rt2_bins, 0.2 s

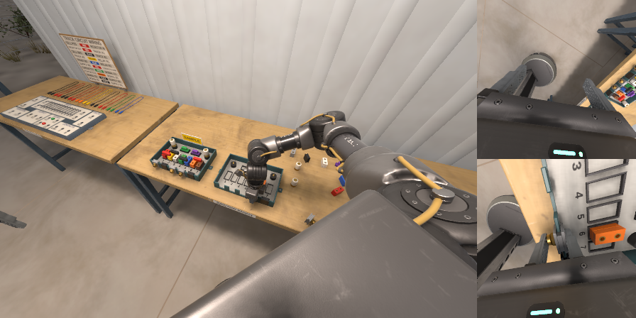R 424 -281 42, 0 -1 -100, 64 -77 1, 31. L 430 370 373, 0 0 -100, 84 -54 0, 110. Base. Head -28 49. Camera 119 -37 756, 58 -31 -75, -48 -88 0

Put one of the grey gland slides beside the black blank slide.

0 128 128 123 128 128 128 254 128 128 128 128 128 128 0 128 128 128 128 128
